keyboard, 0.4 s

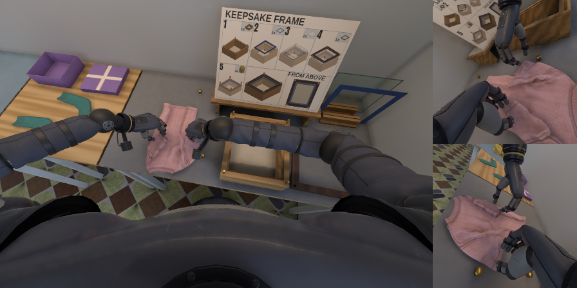R -76 634 295, 0 100 0, -81 0 59, 26, tips 15 26 124, 21 67 125, 4 67 125, -12 68 122, -28 70 109. L -242 635 319, 0 100 0, -82 0 -57, 26, tips 15 -26 125, 21 -68 125, 4 -67 125, -13 -68 122, -28 -70 109. Base. Head 0 66. Camera 1467, 0 91 41, 100 0 0

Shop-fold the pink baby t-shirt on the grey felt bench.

R> d1 f5 s2 q9 x1 L> f12 x1
